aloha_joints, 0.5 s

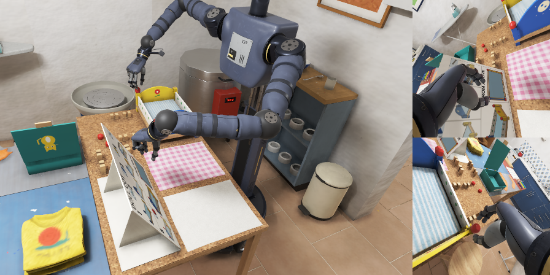R joints 55 99 -90 114 93 -20 -19, 383 -429 161, 1 0 -100, 89 45 1, 38, tips 15 20 124, 25 72 125, 6 74 125, -10 42 58, -22 41 53. L joints 61 33 -61 70 92 -68 -52, 610 139 194, 0 0 -100, -20 98 0, 36, tips 15 -21 124, 23 -72 126, 6 -72 125, -10 -40 66, -22 -39 60. Torso joints 792. Base. Camera 971 860 859, -53 -62 -58, -80 58 11
[1.069, 0.568, -1.065, 1.225, 1.597, -1.191, -0.913, 0.37, 0.015, -0.021, 0.124, 0.023, -0.072, 0.126, 0.006, -0.072, 0.125, -0.010, -0.040, 0.066, -0.022, -0.039, 0.060, 0.959, 1.723, -1.568, 1.997, 1.623, -0.349, -0.329, 0.39, 0.015, 0.020, 0.124, 0.025, 0.072, 0.125, 0.006, 0.074, 0.125, -0.010, 0.042, 0.058, -0.022, 0.041, 0.053, 0.792, 0.000, 0.000, 0.000]

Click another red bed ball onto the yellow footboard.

[1.069, 0.567, -1.065, 1.223, 1.598, -1.192, -0.914, 0.38, 0.015, -0.021, 0.124, 0.024, -0.072, 0.126, 0.006, -0.072, 0.125, -0.010, -0.040, 0.065, -0.021, -0.039, 0.059, 0.953, 1.778, -1.603, 2.010, 1.740, -0.315, -0.470, 0.44, 0.015, 0.019, 0.124, 0.024, 0.075, 0.125, 0.006, 0.076, 0.125, -0.009, 0.039, 0.065, -0.021, 0.039, 0.059, 0.792, 0.000, 0.000, -0.001]
